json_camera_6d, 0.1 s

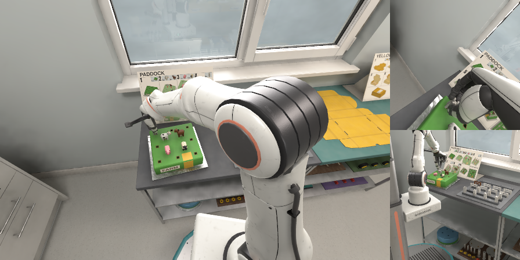R -207 -11 820, -2 61 79, -47 -70 53, 14, tips 21 48 177, 34 80 177, 9 86 178, -14 60 82, -32 58 74. Base. Camera 743, 0 -65 -76
{"arm": {"position": [-0.207, -0.011, 0.820], "rotation": [-0.883, 0.360, -0.302, -0.469, -0.704, 0.533], "gripper": 0.014, "thumb": [0.021, 0.048, 0.177], "index": [0.034, 0.080, 0.177], "middle": [0.009, 0.086, 0.178], "ring": [-0.014, 0.060, 0.082], "little": [-0.032, 0.058, 0.074]}, "base": [0.000, 0.000, 0.000]}

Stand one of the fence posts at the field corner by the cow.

{"arm": {"position": [-0.208, -0.018, 0.811], "rotation": [-0.883, 0.360, -0.302, -0.469, -0.705, 0.533], "gripper": 0.018, "thumb": [0.021, 0.045, 0.177], "index": [0.034, 0.083, 0.177], "middle": [0.009, 0.087, 0.178], "ring": [-0.014, 0.060, 0.082], "little": [-0.031, 0.059, 0.074]}, "base": [0.000, 0.000, 0.000]}
